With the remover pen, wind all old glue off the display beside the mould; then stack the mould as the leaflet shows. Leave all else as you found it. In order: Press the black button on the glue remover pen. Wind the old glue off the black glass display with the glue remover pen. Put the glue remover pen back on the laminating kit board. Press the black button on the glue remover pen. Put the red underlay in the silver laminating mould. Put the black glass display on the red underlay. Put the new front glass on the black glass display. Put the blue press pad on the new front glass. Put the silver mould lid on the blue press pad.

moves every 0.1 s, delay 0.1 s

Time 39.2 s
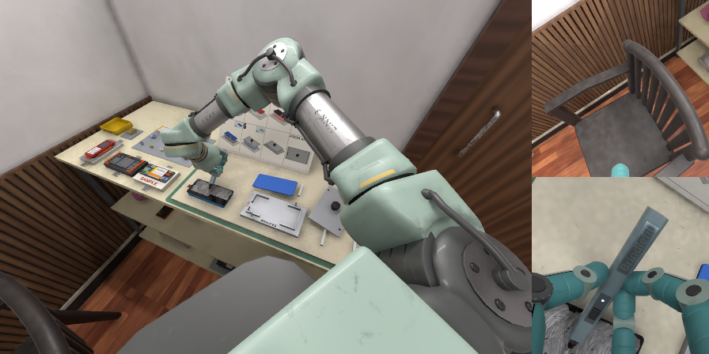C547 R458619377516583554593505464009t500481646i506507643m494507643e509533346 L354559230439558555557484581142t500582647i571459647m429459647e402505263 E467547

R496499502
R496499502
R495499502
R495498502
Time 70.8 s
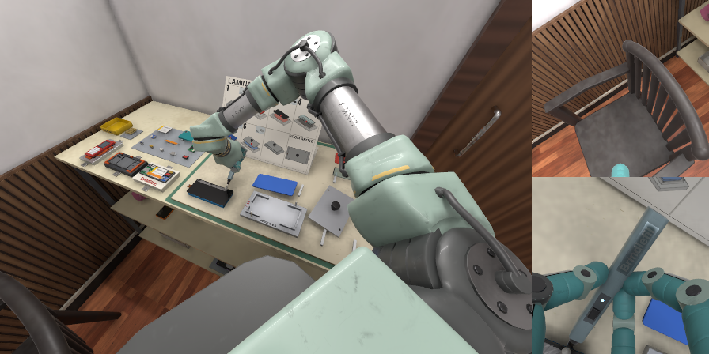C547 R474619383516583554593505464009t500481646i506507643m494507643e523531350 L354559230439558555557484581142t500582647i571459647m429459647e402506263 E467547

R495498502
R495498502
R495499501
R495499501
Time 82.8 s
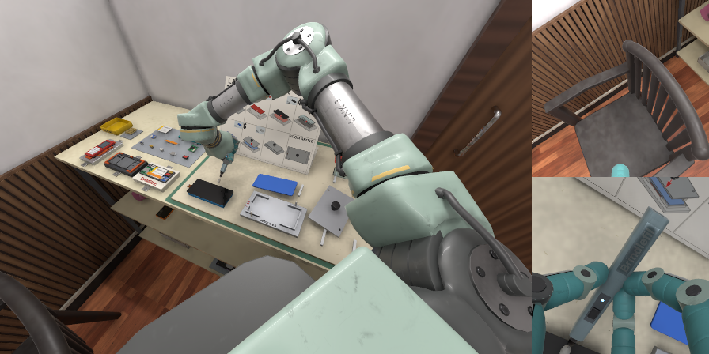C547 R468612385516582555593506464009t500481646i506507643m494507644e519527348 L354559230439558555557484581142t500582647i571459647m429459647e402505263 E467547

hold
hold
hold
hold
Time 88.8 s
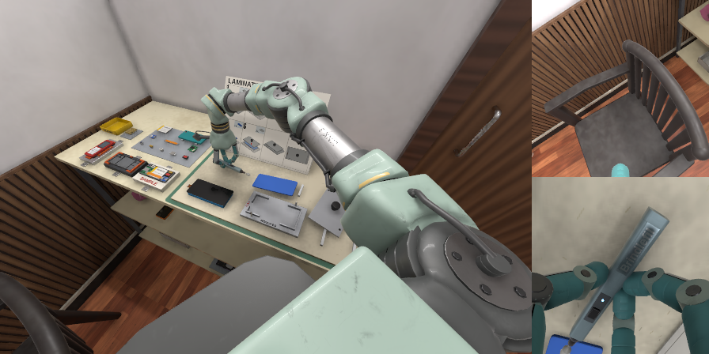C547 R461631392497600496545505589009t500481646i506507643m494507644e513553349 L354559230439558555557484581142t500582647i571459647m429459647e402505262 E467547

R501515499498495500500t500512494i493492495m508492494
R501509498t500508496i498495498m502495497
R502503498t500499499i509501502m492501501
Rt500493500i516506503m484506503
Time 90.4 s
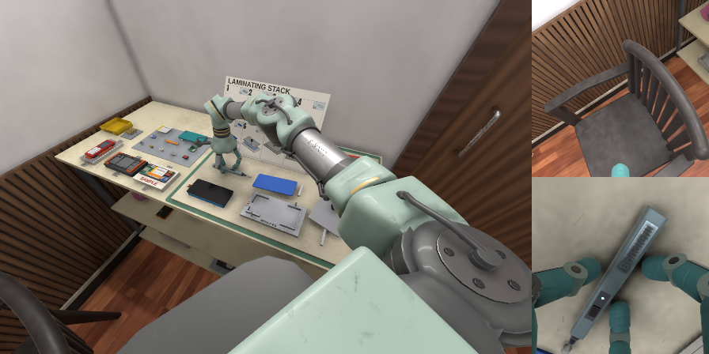C547 R461636393497600493539507592039t500474646i524514647m475514647e510558348 L354559230439558555557484581142t500582647i571459647m429459647e402506263 E467547

Ri501501501
hold
Rm501501500
Ri500501501
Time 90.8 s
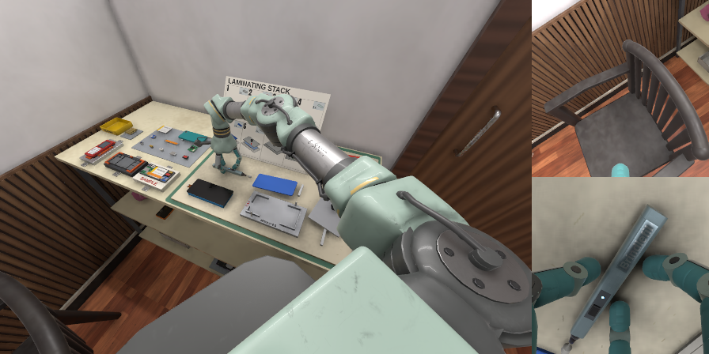C547 R461636393497600493539507592039t500474646i525514647m475514647e510558348 L354559230439558555557484581142t500582647i571459647m429459647e402506263 E467547

R502495498500500501500
R502485497500501502500m502500500
R504479497502507506500i499500500
R506479496505515512500i499499499
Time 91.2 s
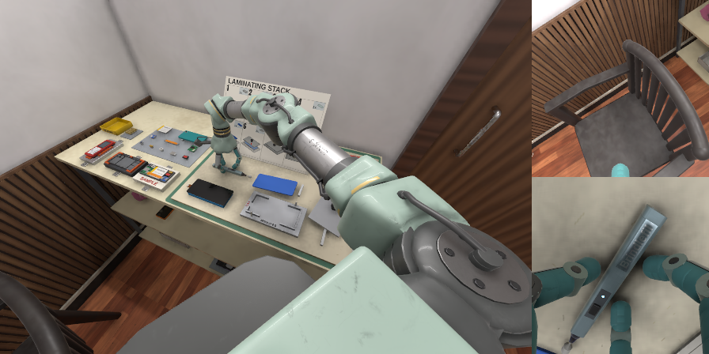C547 R461634393496600493539508592039t500474646i525515648m476514647e513554349 L354559230439558555557484581142t500582647i571459647m429459647e402505263 E467547

R509484495507522518500
R509488493508527522500i499499499
R509490493508529524500
R508491492508531526500
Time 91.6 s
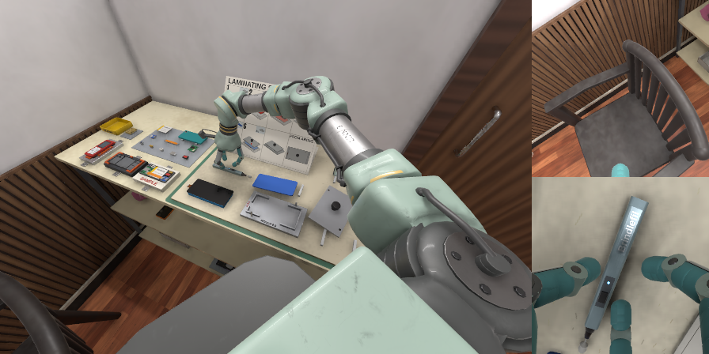C547 R462629392477597505559510580037t500474646i523514647m477514647e536549354 L354559230439558555557484581142t500582647i571459647m429459647e401505262 E467547

R507493492508531526500e559512500 Le501506506
R506494491508529525500e551520497
R505497492507525522500e539523496
R503502494505518516500
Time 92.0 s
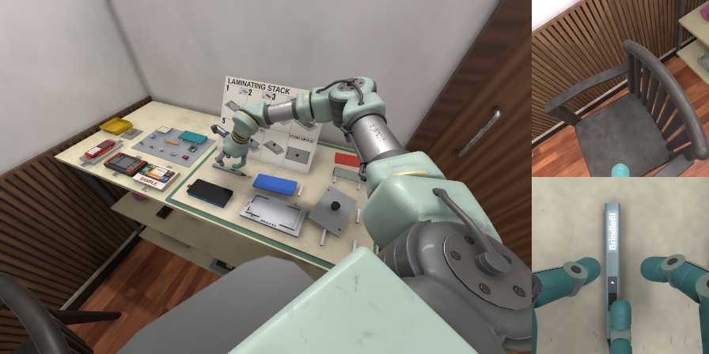C547 R464627391456586525578523558037t500474646i523513647m477514647e555553354 L354559230439558555557484581142t500582647i571459647m429459647e401506263 E467547

R502507497503511510500
R500510498
R500511499
R500507499
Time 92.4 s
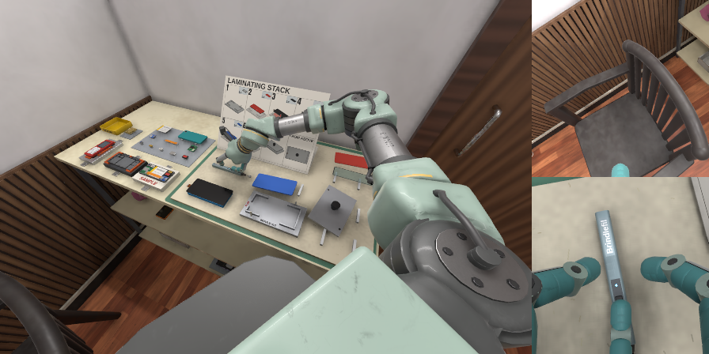C547 R464629390450580534582530549036t500474646i523513647m478513647e558557353 L354558230439558555557484581142t500582647i571459647m429459647e401505263 E467547

R501501499m497501500
R501491499m495502501
R501483499m494502502
R501476499m494503502
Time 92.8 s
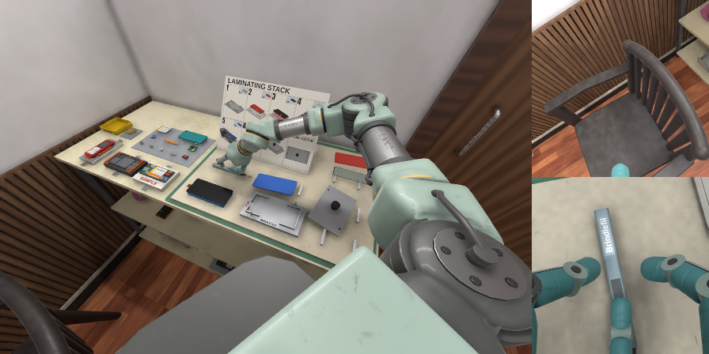C547 R464629390450580534582530549035t500474646i523513647m479512646e558557353 L354558230439558555557484581142t500582647i571459647m429459647e402506263 E467547

R500476499m498501501
Rm501500500
hold
R500497499
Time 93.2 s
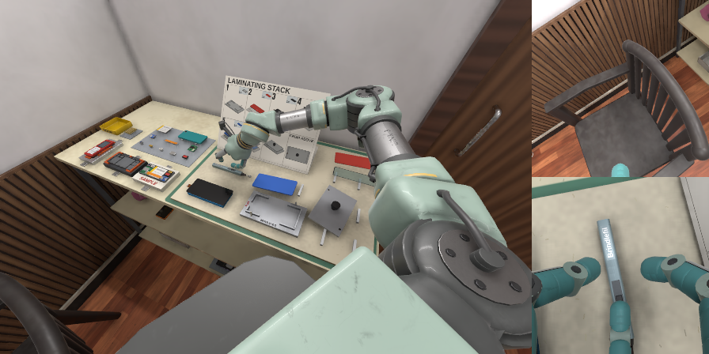C547 R464622390450580534582530549038t500474646i523513647m476514647e559554353 L354558230439558555557484581142t500582647i571459647m429459647e401505263 E467547

hold
hold
R511489495499502499500t500497500i502501500m498501500
R522479491499504498500t500489500i509505500m491505500
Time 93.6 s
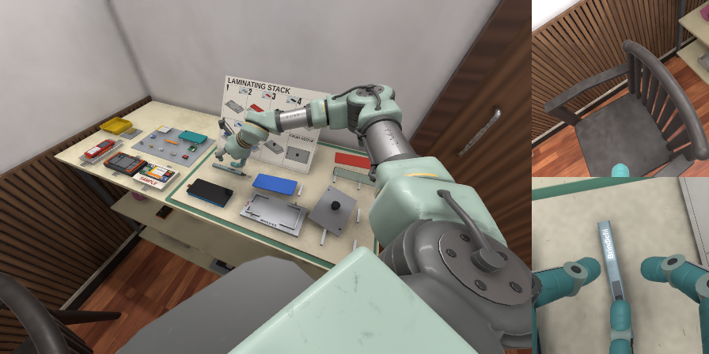C547 R464622390450580534582530549037t500474646i523513647m477514647e560553353 L354558230439558555557484581142t500582647i571459647m429459647e402505263 E467547

R539466486498507496500t500481500i516509500m484509500
R551459482499509494500t500481500i517510500m483510500
R560455481500511492500e541468486
R565455481501513490500
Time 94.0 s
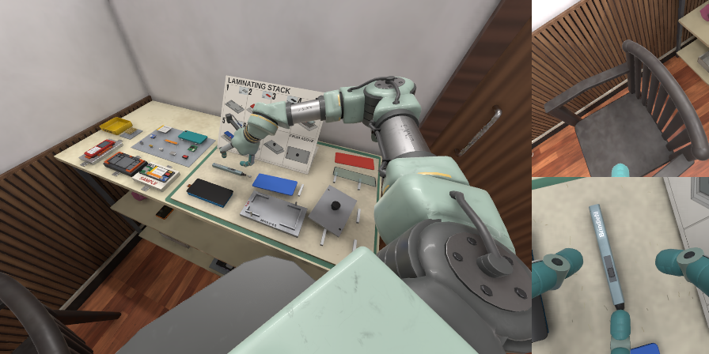C547 R477612386456582537587527542074t500454647i539522647m461522647e572545350 L354558230439558555557484581142t500582647i571459647m429459647e401505263 E467547

R568458484503514489500
R570462486505515489500
R573468490507516489500
R576473493508517489500
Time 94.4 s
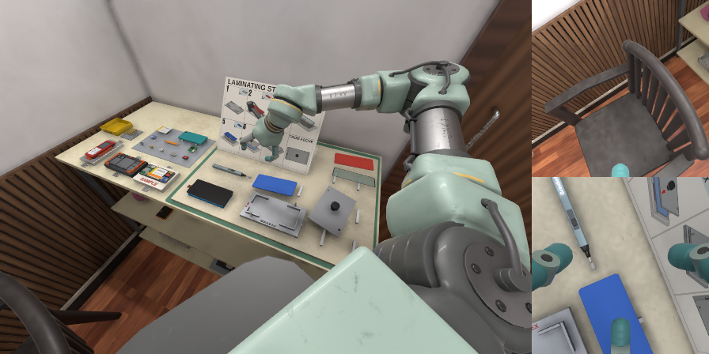C547 R500600382472584546595516528082t500451647i542525647m458525647e587539343 L354559230439558555557484581142t500582647i571459647m429459647e401506263 E467547

R579480497507517491500
R580487502505517492500
R580496507501516495500
R579504512497514497500
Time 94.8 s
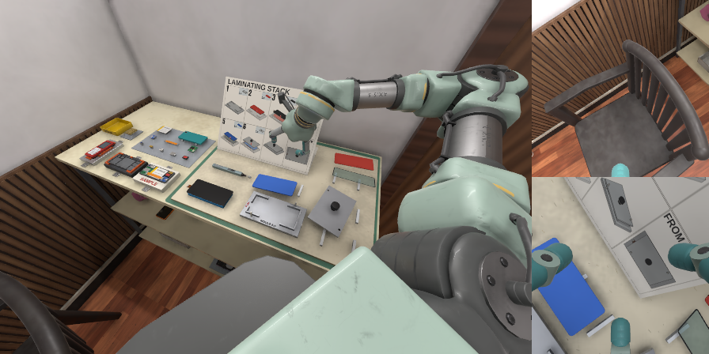C547 R526593382490583556599505511082t500451647i542525647m458525647e602541333 L353559230439558555557484581142t500582647i571459647m429459647e401506263 E467547

R578512517491513501500
R576518522487512505500
R573525526483511508500
R570530528480509510500
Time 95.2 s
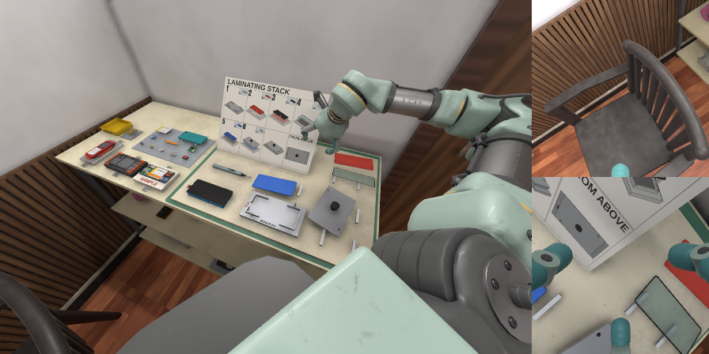C547 R551598388496588547600507495082t500451647i542525647m458525647e614550321 L353559230439558555557484581142t500582647i571459647m429459647e401506263 E467547

R565534530479508511500
R560536530478508512500
R553536530480507511500
R546534528483507509500
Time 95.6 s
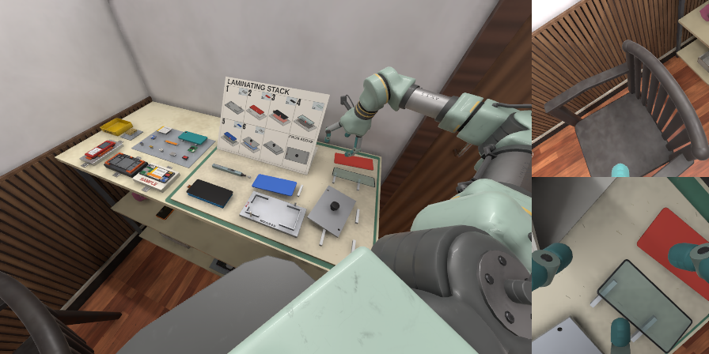C547 R572610398488596525597516483082t500451647i542525647m458525647e613550322 L353559230439558555557484581142t500582647i571459647m429459647e400506263 E467547

R541532526486506507500
R535529522488505505500
R528523518491504503500
R517514511
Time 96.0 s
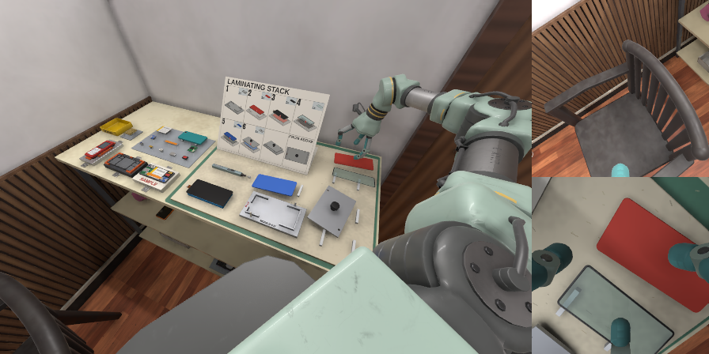C547 R586622406481598508594521474082t500451647i542525647m458525647e602550333 L353559230439558555557484581142t500582647i571459647m429459647e400506263 E467547

hold
hold
hold
hold
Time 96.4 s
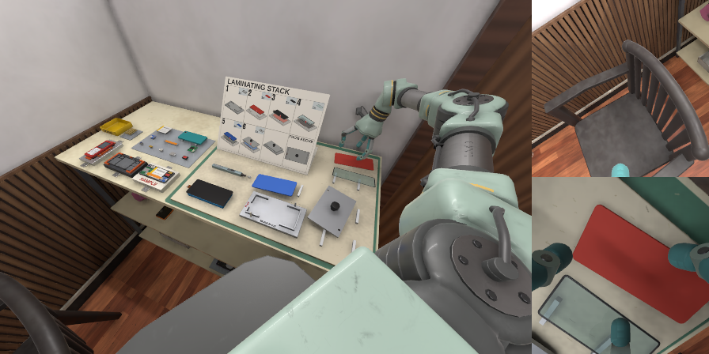C547 R589625408480598506594521472082t500451647i542525647m458525647e599551335 L353559230439558555557484581142t500582647i571459647m429459647e400506263 E467547

hold
hold
R499498499
R498498498
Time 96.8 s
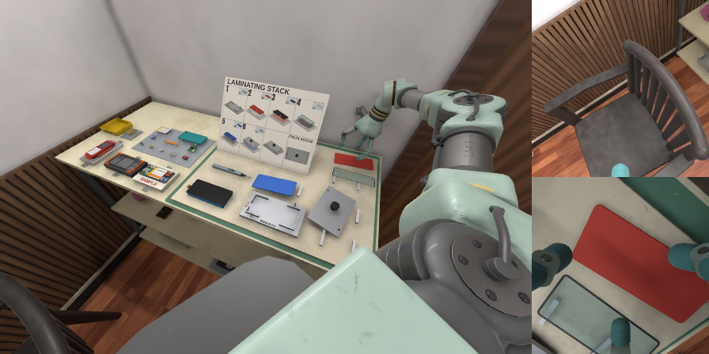C547 R589625408480598506594520472082t500451647i542525647m458525647e599551336 L353559230439558555557484581142t500582647i571459647m429459647e400506263 E467547

hold
hold
hold
R499507498
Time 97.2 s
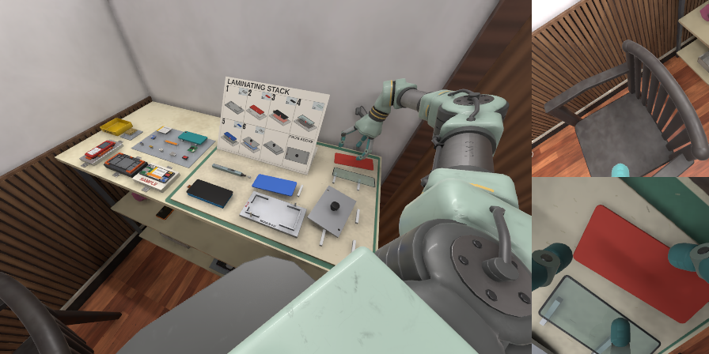C547 R588625408481598506594520472082t500451647i542525647m458525647e599551335 L353559230439558555557484581142t500582647i571459647m429459647e400506263 E467547

R498517497500500501500
R497524497
R497524497
R498519498
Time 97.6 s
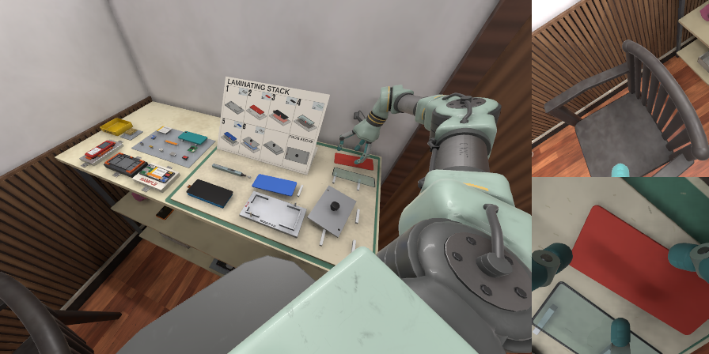C547 R588631408480598506594521472082t500451647i542525647m458525647e598553336 L353559230439558555557484581142t500582647i571459647m429459647e400506263 E467547

R499514498
R500508498
hold
hold
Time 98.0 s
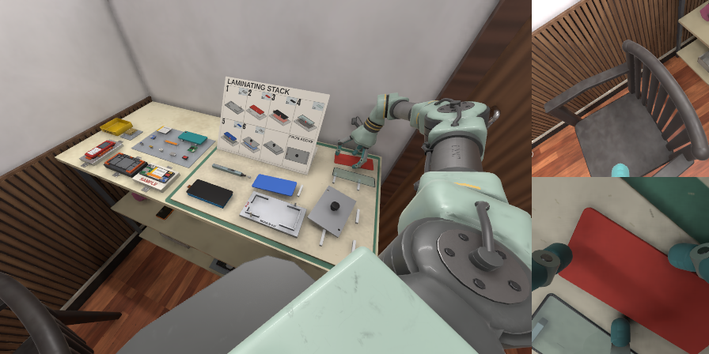C547 R588635408480598506594521472082t500451647i542525647m458525647e597555337 L353559230439558555557484581142t500582647i571459647m429459647e400506263 E467547

Rt500504500i496498500m503498500
Rt500505500m504497500
Rt500505500i496498500
Rt500504500i496498500m504498500
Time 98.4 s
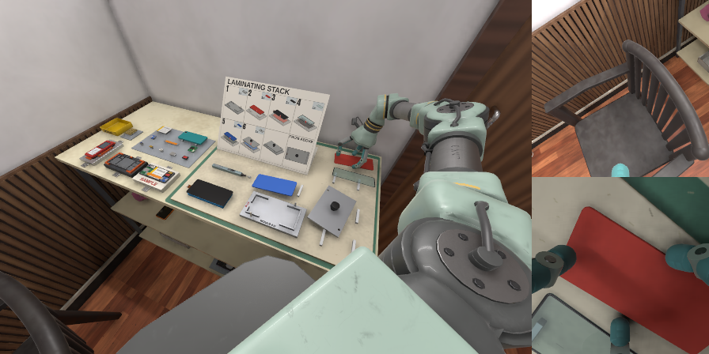C547 R588636408480598506594521472076t500455647i540523647m459523647e597555337 L353559230439558555557484581142t500582647i571459647m429459647e401506263 E467547

Rt500501500i498499500m502500500
Rt500504499i493496499m507497499
Rt500508499i489494498m511494498
Rt500510498i488493497m513493497
Rt500497500i499500500m502500500
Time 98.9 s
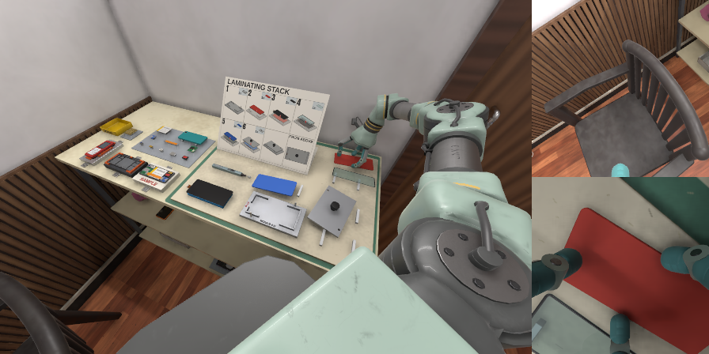C547 R588636408480598506594521472066t500462646i537520646m462520646e597555337 L353559230439558555557484581142t500582647i571459647m429459647e401506263 E467547

Rt500494501m502502500
Ri498503501m502503501
Ri498503501
Rm502502500
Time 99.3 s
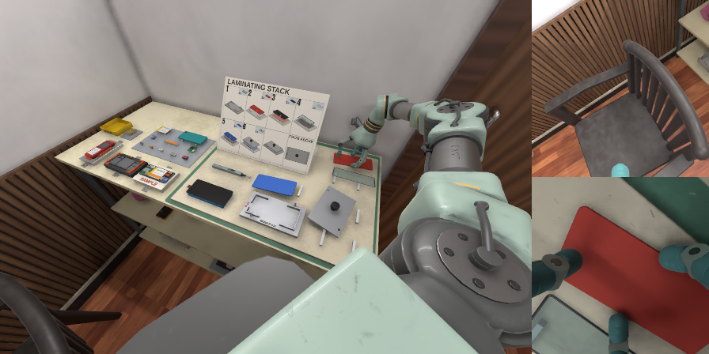C547 R587636408480598506594521472069t500458646i538521647m462521647e597555337 L353559230439558555557484581142t500582647i571459647m429459647e401506263 E467547

Ri497502500m503502500
Ri497502500
R500498498
R500496498
R500494498
R500493498i496501499m504501499
R499488498
